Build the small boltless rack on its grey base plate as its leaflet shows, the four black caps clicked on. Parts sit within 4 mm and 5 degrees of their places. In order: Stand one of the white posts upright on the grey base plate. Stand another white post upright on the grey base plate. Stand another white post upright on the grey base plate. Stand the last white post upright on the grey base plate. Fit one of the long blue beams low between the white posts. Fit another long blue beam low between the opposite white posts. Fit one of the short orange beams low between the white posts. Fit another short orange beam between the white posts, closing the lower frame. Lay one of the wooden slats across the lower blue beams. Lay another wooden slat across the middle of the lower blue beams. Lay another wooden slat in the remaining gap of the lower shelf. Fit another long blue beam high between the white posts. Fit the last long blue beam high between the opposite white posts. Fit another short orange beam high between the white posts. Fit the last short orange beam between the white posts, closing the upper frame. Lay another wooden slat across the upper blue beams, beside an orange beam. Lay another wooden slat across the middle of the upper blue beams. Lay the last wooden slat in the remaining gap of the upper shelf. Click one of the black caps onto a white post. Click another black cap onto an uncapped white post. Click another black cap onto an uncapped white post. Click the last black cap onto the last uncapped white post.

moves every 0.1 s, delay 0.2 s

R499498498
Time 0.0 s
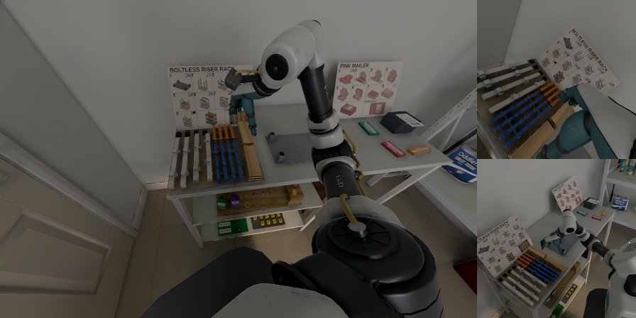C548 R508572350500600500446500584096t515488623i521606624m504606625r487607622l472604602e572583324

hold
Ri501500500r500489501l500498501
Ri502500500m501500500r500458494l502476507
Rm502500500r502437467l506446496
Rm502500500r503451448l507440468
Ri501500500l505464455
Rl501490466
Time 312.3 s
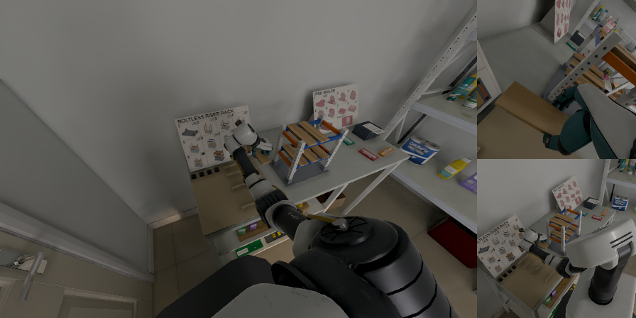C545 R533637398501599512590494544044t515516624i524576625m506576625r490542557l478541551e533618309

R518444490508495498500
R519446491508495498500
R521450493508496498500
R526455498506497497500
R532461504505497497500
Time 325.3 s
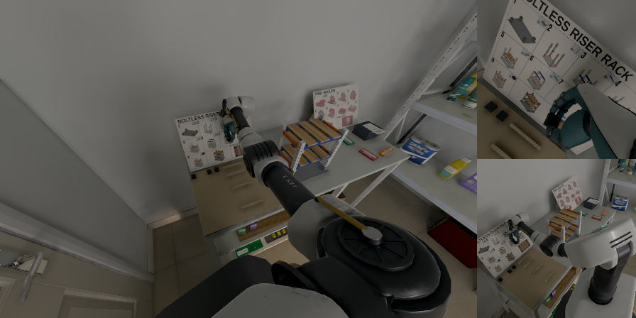C545 R491634418497597476447518583019t515529624i523564625m506563625r490542556l478542551e519584331

hold
hold
hold
B500498499
B500491496
B499482491
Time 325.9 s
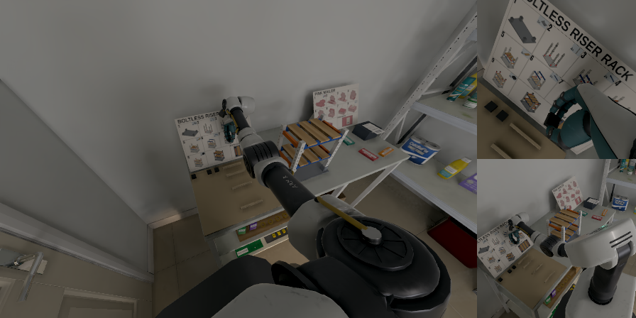C545 R491634417497597476447518583019t515529624i523564625m506563625r490543556l478542551e519584331

B498472486
B497464482
B497457479
B496453477
B496451476
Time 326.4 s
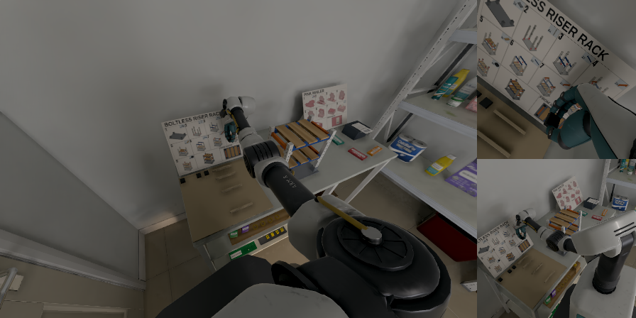C545 R492634418497597476447518583019t515529624i523564625m506563625r490543556l478542551e517584330

B496450476
B496451476
B496455478
B496462481
B497469484
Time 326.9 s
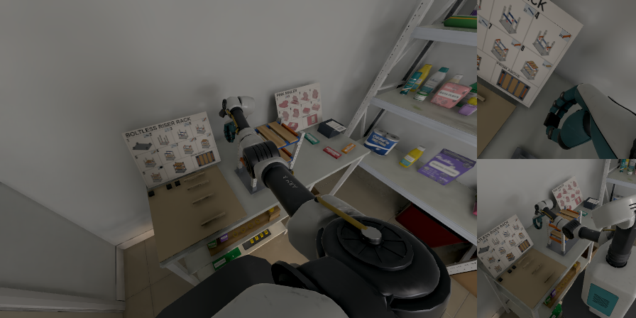C545 R491634417497597476447518583019t515529624i523564625m506563625r490543556l478542551e519585330

B498478488
B500487493
hold
Rt500521493
hold
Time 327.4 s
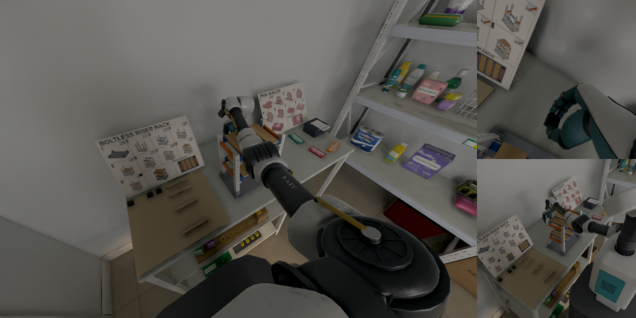C545 R490634417497597476447518583019t515529624i523564625m506563625r490543556l478542551e518585330

hold
hold
hold
R501498498
hold
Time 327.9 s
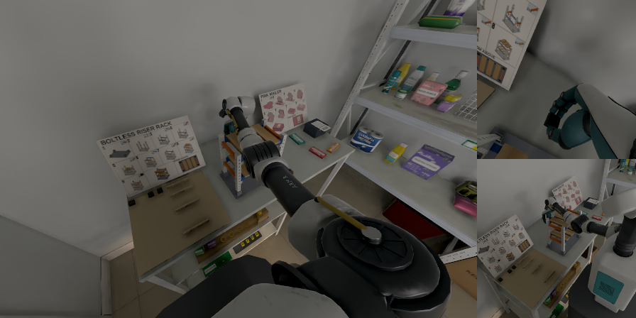C545 R491634417497597476447518583019t514529624i523564625m506564625r490543556l478542551e519584331

hold
hold
hold
R507487502502500500500
R514476506503500500500
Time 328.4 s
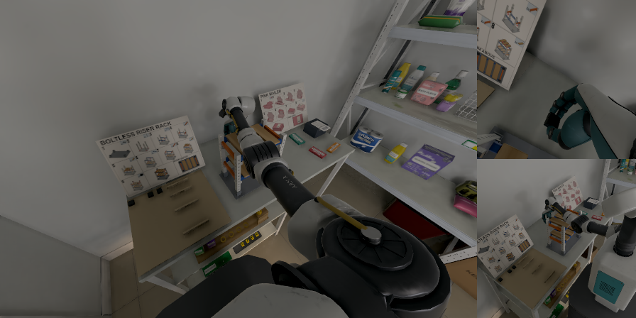C545 R491634417497597476447518583019t514529624i523564625m506564625r490543556l478542551e519585331

R520465509505500501500
R523461508505500501500
R526459507506500500500
R528459506506500500500
R530461504506500500500
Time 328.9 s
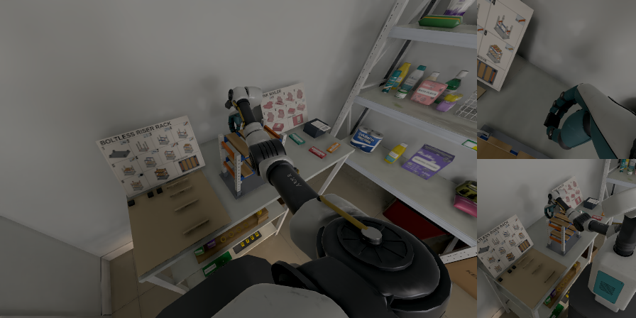C545 R501618422496599484447511584019t514529624i523564625m506564625r490543556l478542551e525583332

R532462502505500500500
R536464499505500499500
R538465497505500499500
R542467494505500499500
R543471492505500498500
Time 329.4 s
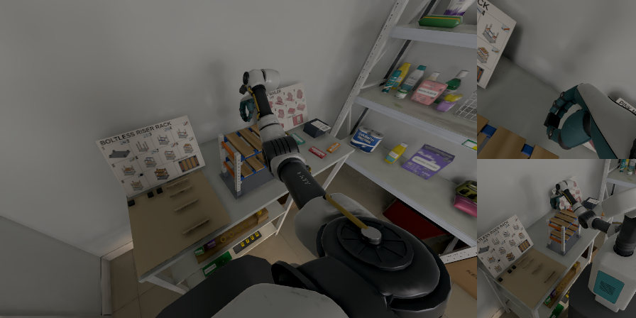C545 R516603424497600492447505585019t514529624i523564625m506564625r490543556l478542551e536582334

R541481491505500498500
R535494491504500498500t502521493
R522509494
R509517497
R500514498
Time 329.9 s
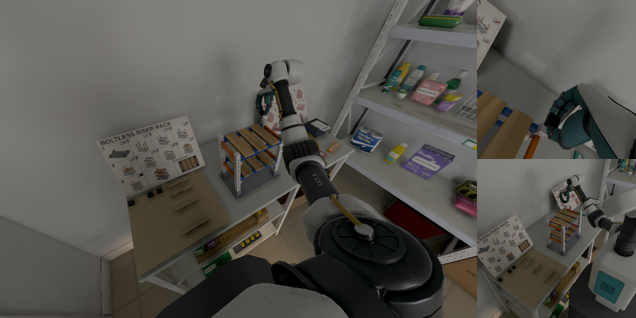C545 R533598422499600499447500585019t514529624i523564625m506563625r490543556l478542551e550585332

R499506498
R500499498501500500500
hold
hold
hold
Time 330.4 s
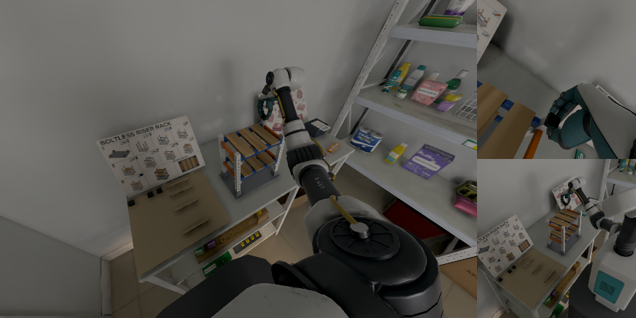C545 R534601422499600500447500585019t514529624i523564625m506563625r490543556l478542551e552587331

R499498499499498500500
R498499499
R498502499
R499504498
R500505498
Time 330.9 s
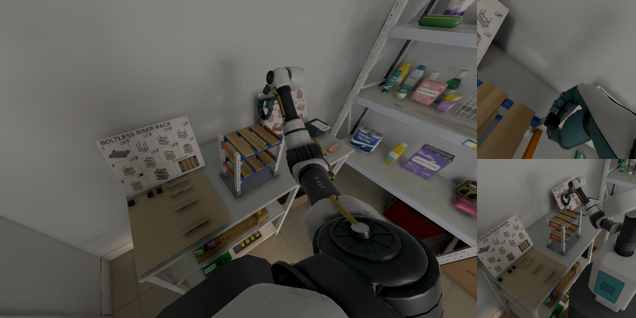C545 R533602422499600499446501584019t514529624i523564625m506563625r490543556l478542551e552587331

R500504498500500500500
R500504498
R500505498
R500505498
R500504498
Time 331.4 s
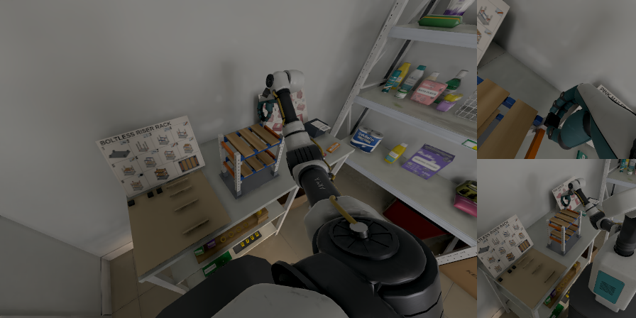C545 R533605422499600499445501584019t514529624i523564625m506563625r490543556l478542551e552588330

R500505498
R500507499
R500498499500500500500
hold
hold
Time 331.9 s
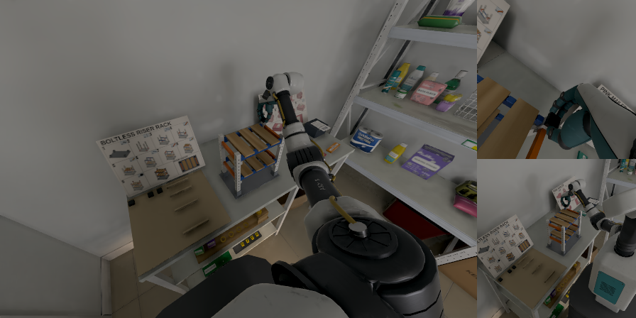C545 R534605422499600499445500584019t514529624i523564625m506563625r490543556l478542551e552588331

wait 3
Rt503522493i499490497m500489496
Rt503518494i499491497m500491496
R500499498499500500500t501508498i500496499m500496499
Rt499499500i500501500m500501500
Rt499498500i500503500m500503500
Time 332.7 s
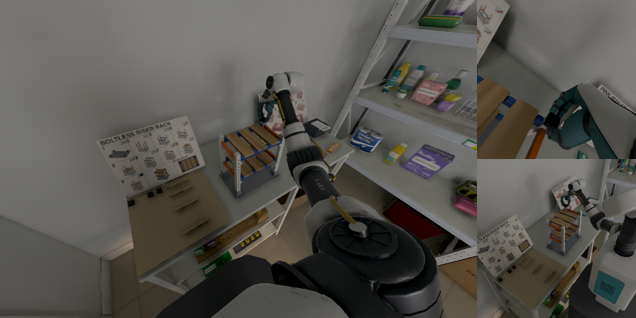C545 R534605422499600499445500584020t515528624i523564625m506563625r490543556l478542551e552588330

Rt499496500i499505500m500505500
R499498498t500494500i500507500m500507500r500499502l500499503
Ri500505500r500498506
Rt501498500r500499505l501498506
hold
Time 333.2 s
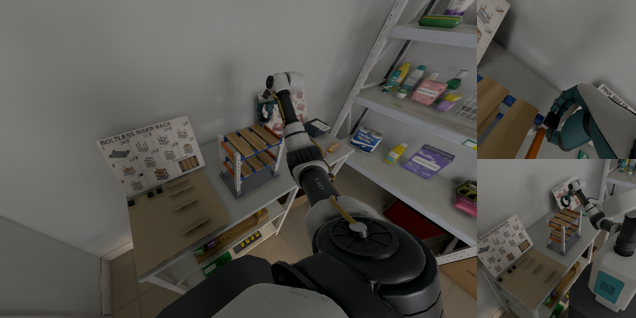C545 R533605422499600498445501584034t514522624i523571625m506571625r490542559l478541553e552588330

Rr500500502l500500503
R500497498r500500502l500500502
R500491498r500500502
R500482498r500500502
R493475499l501500501
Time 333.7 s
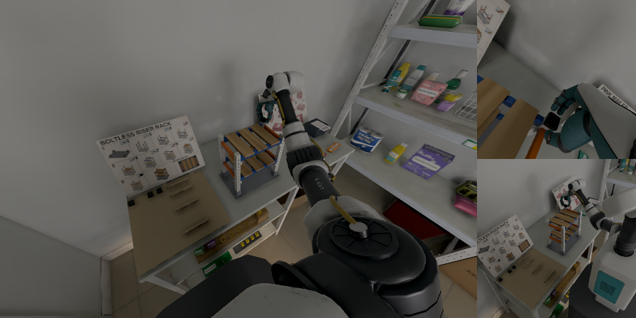C545 R533605422499600498445501584035t515522624i523572625m506572625r490541564l478539558e552588330

R484474499499501499500
R469486499498501499500r500499501
R457501499497502499500
R449515498496502499500r500499501
R448519497496503499500
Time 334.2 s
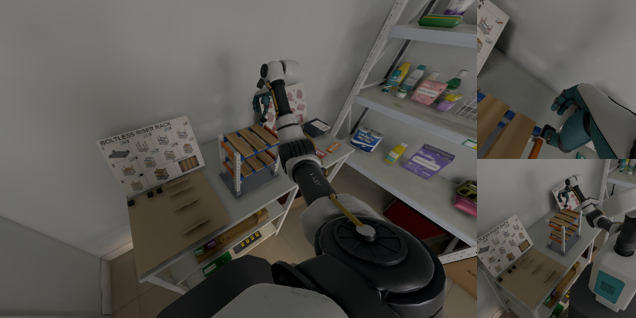C545 R524598422500600496447503585035t515522624i523572625m506572625r490540566l479539559e542584333

R451519495497502499500
R453520493497502499500
R454519492498502499500
R454520491498503499500
R456518491498503499500
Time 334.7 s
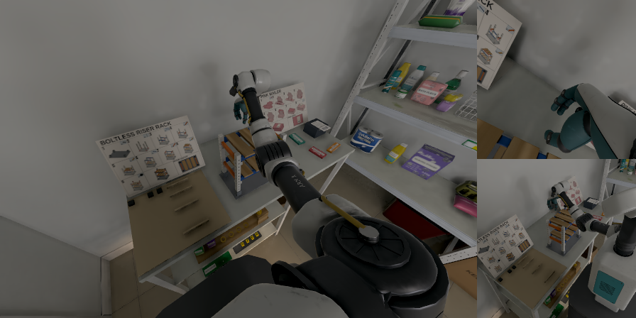C545 R501608420501599490450509586035t515522624i523572625m506572625r490540566l479539559e525586331

R460517491498502499500
R473510493499501499500
R487504495
hold
hold
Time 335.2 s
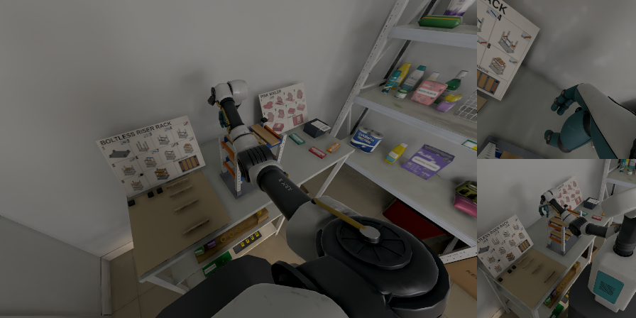C545 R486615417502599487453512587035t515522624i523572625m506572625r490540566l479539559e515587328

hold
B500505502
B501516506
B502530512
B502544517
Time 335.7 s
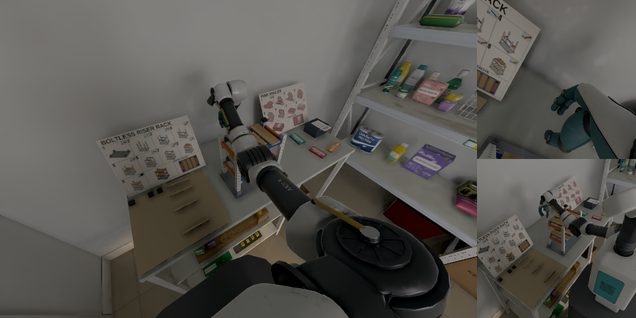C545 R485615417502599487453512587035t515522624i523572625m506572625r490540566l479539559e514587328

B502554521
B503562524
B503565526
B503566526
B502563525
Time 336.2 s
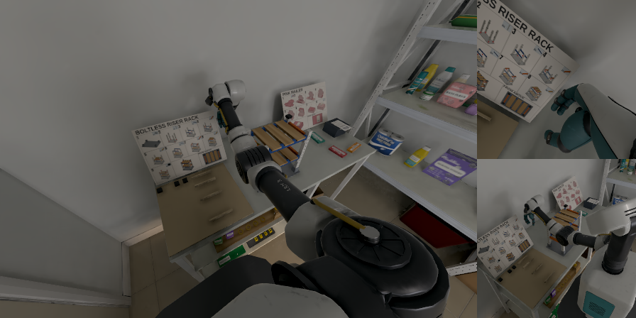C545 R486615417503599487453512587035t515522624i523572625m506572625r490540566l479539559e519587330

B502557523
B502548520
B502537515
B501525510
hold
